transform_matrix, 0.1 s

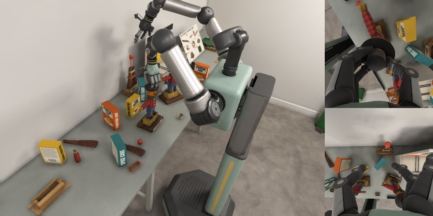R 712 -226 484, 42 3 -91, 4 -100 -2, 62, tips 0 -41 145, 23 102 129, 0 39 147, -23 102 129. L 484 -13 319, -3 0 -100, 89 -45 -3, 34, tips 0 21 142, 23 -21 145, 0 -31 146, -23 -14 143. Base. Camera -85 1009 1095, 33 -70 -63, -88 -47 6
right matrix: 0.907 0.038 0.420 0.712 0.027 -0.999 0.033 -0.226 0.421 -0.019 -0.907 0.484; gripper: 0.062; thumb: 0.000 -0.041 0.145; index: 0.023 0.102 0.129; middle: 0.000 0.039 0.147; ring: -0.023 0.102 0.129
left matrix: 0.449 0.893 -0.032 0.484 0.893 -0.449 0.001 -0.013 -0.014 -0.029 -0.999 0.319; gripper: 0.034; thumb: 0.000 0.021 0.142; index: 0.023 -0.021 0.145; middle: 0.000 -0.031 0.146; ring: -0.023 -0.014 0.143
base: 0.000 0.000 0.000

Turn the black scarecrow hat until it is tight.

right matrix: 0.907 0.038 0.420 0.713 0.027 -0.999 0.033 -0.226 0.420 -0.018 -0.907 0.483; ring: -0.023 0.102 0.130
left matrix: 0.441 0.897 -0.033 0.486 0.897 -0.442 0.001 -0.013 -0.013 -0.030 -0.999 0.318; gripper: 0.020; thumb: 0.000 0.004 0.136; index: 0.023 -0.013 0.143; middle: 0.000 -0.012 0.142; ring: -0.023 -0.013 0.143
